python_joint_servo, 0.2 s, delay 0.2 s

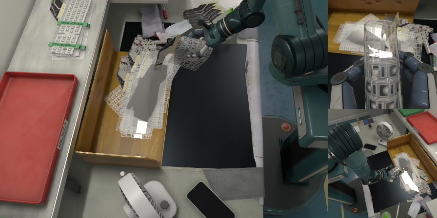R joints -8 77 45 136 -77 -52 90, 456 -155 189, 78 12 -62, 15 -99 -1, 35, tips 0 -25 122, 10 23 123, -10 24 123. Torso joints 747. Camera 429 429 933, 11 -43 -90, -99 -10 -7
arm.servo_j([-0.145, 1.341, 0.784, 2.379, -1.338, -0.914, 1.562])
arm.gripper.move(0.035)
arm.move_thumb(0.000, -0.025, 0.122)
arm.move_index(0.010, 0.023, 0.123)
arm.move_middle(-0.010, 0.024, 0.123)
torso.move(0.747)

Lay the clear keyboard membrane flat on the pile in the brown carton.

arm.servo_j([-0.350, 1.261, 0.904, 2.038, -1.016, -0.817, 1.788])
arm.gripper.move(0.034)
torso.move(0.752)
